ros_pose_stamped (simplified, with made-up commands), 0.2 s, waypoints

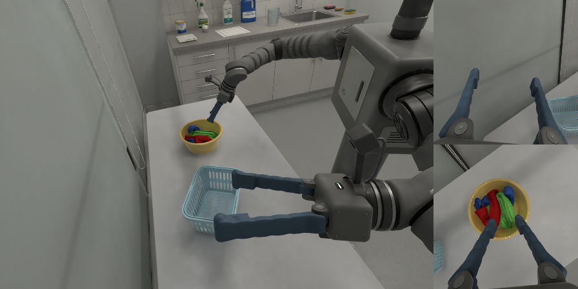R 589 -231 914, 48 -4 -88, -7 -100 0, 46. L 428 480 1232, 100 -4 -7, -6 -91 -42, 124. Camera 403 682 1505, 15 -76 -64, -99 -12 -8
right_pose: {position: {x: 0.5886, y: -0.2309, z: 0.9137}, orientation: {x: 0.968, y: -0.036, z: 0.250, w: 0.011}}
right_gripper: {position: 0.0460}
left_pose: {position: {x: 0.4280, y: 0.4801, z: 1.2319}, orientation: {x: -0.711, y: 0.171, z: -0.668, w: 0.134}}
left_gripper: {position: 0.1240}

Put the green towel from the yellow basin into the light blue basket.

right_pose: {position: {x: 0.6087, y: -0.2370, z: 0.8753}, orientation: {x: 0.967, y: -0.033, z: 0.251, w: 0.009}}
left_pose: {position: {x: 0.4279, y: 0.4802, z: 1.2320}, orientation: {x: -0.711, y: 0.171, z: -0.669, w: 0.134}}
